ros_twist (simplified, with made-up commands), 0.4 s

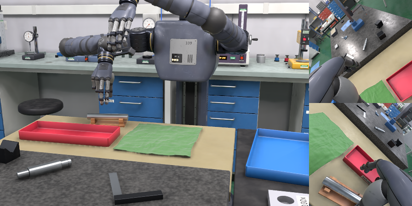R 467 -219 909, 2 1 -100, 97 22 2, 96, tips 15 -12 123, 23 106 124, 6 106 125, -10 40 66, -22 39 59. L 601 -109 1127, 0 0 -100, -100 0 0, 96, tips 15 12 123, 21 -106 124, 4 -106 125, -13 -107 122, -28 -104 102. Base. Camera 1682 349 1238, -92 -29 -26, -29 96 -1

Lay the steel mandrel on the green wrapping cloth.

right_twist: {linear: {x: -0.001, y: -0.002, z: -0.067}, angular: {x: -0.01, y: 0.03, z: 0.02}}
right_gripper: {position: 0.077}
right_thumb: {thumb_x: 0.001, thumb_y: 0.031, thumb_z: 0.003}
right_index: {index_x: 0.000, index_y: -0.040, index_z: 0.004}
right_middle: {middle_x: 0.001, middle_y: -0.030, middle_z: 0.000}
right_ring: {ring_x: 0.000, ring_y: 0.000, ring_z: 0.000}
right_little: {little_x: 0.000, little_y: 0.000, little_z: 0.000}
left_twist: {linear: {x: 0.000, y: 0.000, z: 0.000}, angular: {x: 0.00, y: 0.00, z: 0.00}}
left_gripper: {position: 0.079}
left_thumb: {thumb_x: 0.000, thumb_y: -0.031, thumb_z: 0.003}
left_index: {index_x: 0.000, index_y: 0.028, index_z: 0.002}
left_middle: {middle_x: 0.000, middle_y: 0.030, middle_z: 0.000}
left_ring: {ring_x: 0.000, ring_y: 0.032, ring_z: 0.000}
left_little: {little_x: 0.000, little_y: 0.023, little_z: 0.010}
cmd_vel: {linear: {x: 0.000, y: 0.000}, angular: {z: 0.000}}
